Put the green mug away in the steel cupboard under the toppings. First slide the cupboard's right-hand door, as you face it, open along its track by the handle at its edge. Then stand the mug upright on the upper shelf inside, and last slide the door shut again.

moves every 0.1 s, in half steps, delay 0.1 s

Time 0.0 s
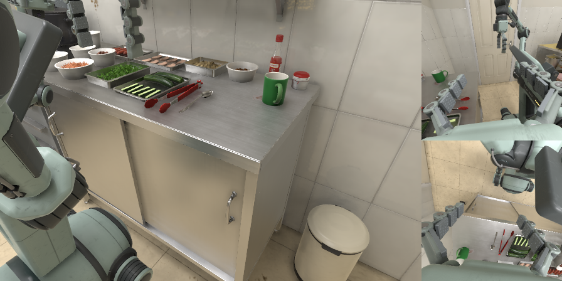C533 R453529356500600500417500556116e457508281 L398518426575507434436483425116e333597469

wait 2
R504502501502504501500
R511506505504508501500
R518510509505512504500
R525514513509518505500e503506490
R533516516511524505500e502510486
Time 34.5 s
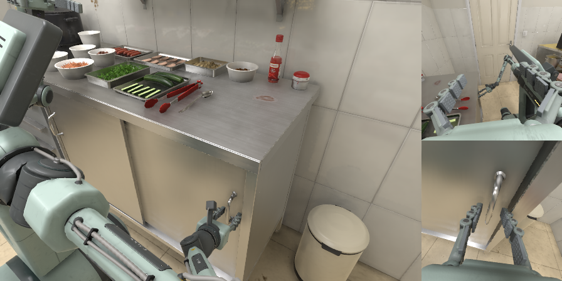C533 R511662381542542580589500454045e498578271 L398518426575507434436483425116e332597469

R471472450e458468451
R465466440500500500540e446456441
R462466435500500500540
R466468438500500500540
R474476453500500500540
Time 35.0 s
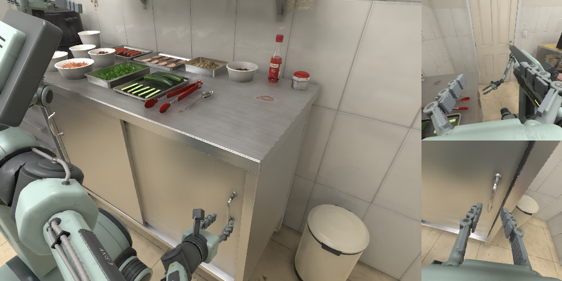C533 R503655367542543580589500454045e487569260 L398518426575507434436483425116e333597469

R484484468500498500540
R492492483500498500540
R497498495500500500540
R499500502500500500537
hold
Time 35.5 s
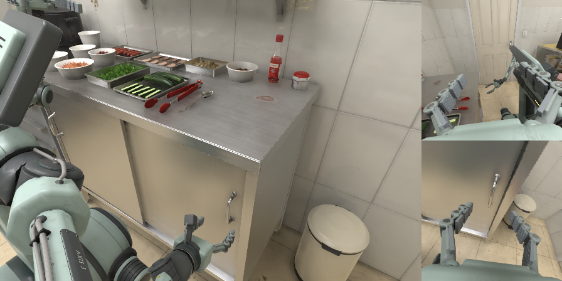C533 R500651361542543580589499454089e479562254 L398518426575507434436483425116e332597469

R500500500
hold
hold
hold
hold
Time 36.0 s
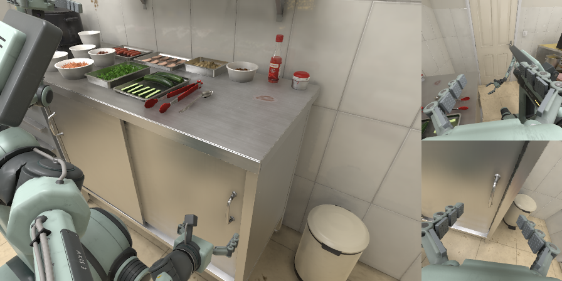C533 R500651361541543580589499454116e479562254 L398518426575507434436483425116e332597469

hold
hold
hold
hold
hold
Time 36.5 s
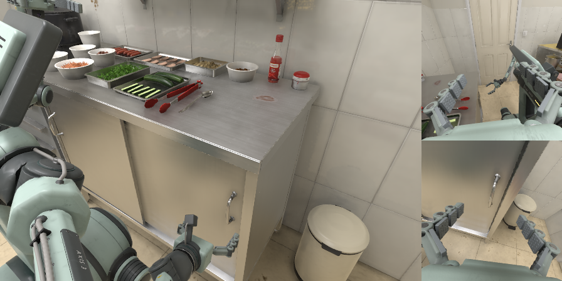C533 R500651361541543580589499454116e479562254 L398518426575507434436483425116e332597469

done
